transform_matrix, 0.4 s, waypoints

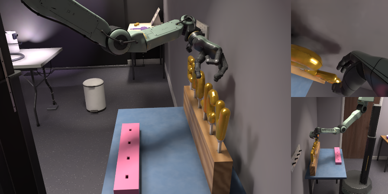R 642 321 332, -5 -75 -65, 100 -6 -1, 47, tips 20 23 149, 30 89 150, 8 90 150, -13 48 80. Base. Camera 701 -693 670, -27 88 -39, 96 28 -4
matrix: 0.031 0.998 -0.050 0.642 0.654 -0.058 -0.754 0.321 -0.756 -0.010 -0.655 0.332; gripper: 0.047; thumb: 0.020 0.023 0.149; index: 0.030 0.089 0.150; middle: 0.008 0.090 0.150; ring: -0.013 0.048 0.080
base: 0.000 0.000 0.000

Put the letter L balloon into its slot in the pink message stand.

matrix: 0.024 0.999 -0.042 0.652 0.661 -0.048 -0.749 0.313 -0.750 -0.009 -0.661 0.307; gripper: 0.048; index: 0.031 0.089 0.150; ring: -0.014 0.048 0.080
